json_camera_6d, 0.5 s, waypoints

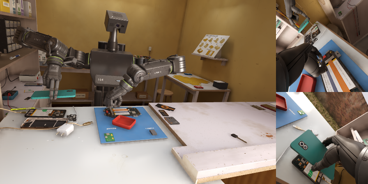R -349 4 737, -19 94 27, 30 32 -90, 72, tips 13 -3 105, 19 82 105, 5 82 106, -9 36 47, -19 35 43. L -121 79 831, -10 94 32, 95 -1 32, 1, tips 15 -29 90, 16 -49 91, 5 -37 62, -8 -34 55, -17 -33 50. Base. Camera 375, 12 -94 -31
{"right": {"position": [-0.349, 0.004, 0.737], "rotation": [0.935, 0.090, 0.343, 0.299, 0.321, -0.899], "gripper": 0.072, "thumb": [0.013, -0.003, 0.105], "index": [0.019, 0.082, 0.105], "middle": [0.005, 0.082, 0.106], "ring": [-0.009, 0.036, 0.047], "little": [-0.019, 0.035, 0.043]}, "left": {"position": [-0.121, 0.079, 0.831], "rotation": [-0.307, -0.332, 0.892, 0.946, -0.006, 0.324], "gripper": 0.001, "thumb": [0.015, -0.029, 0.090], "index": [0.016, -0.049, 0.091], "middle": [0.005, -0.037, 0.062], "ring": [-0.008, -0.034, 0.055], "little": [-0.017, -0.033, 0.050]}, "base": [0.000, 0.000, 0.000]}

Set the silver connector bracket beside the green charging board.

{"right": {"position": [-0.347, 0.005, 0.737], "rotation": [0.933, 0.084, 0.349, 0.306, 0.324, -0.895], "gripper": 0.057, "thumb": [0.013, 0.031, 0.104], "index": [0.019, 0.063, 0.107], "middle": [0.005, 0.065, 0.105], "ring": [-0.009, 0.036, 0.046], "little": [-0.018, 0.035, 0.043]}, "left": {"position": [-0.124, 0.079, 0.832], "rotation": [-0.305, -0.333, 0.892, 0.947, -0.006, 0.322], "gripper": 0.002, "thumb": [0.014, -0.028, 0.091], "index": [0.015, -0.051, 0.091], "middle": [0.005, -0.037, 0.063], "ring": [-0.008, -0.034, 0.056], "little": [-0.018, -0.032, 0.050]}, "base": [0.000, 0.000, 0.000]}
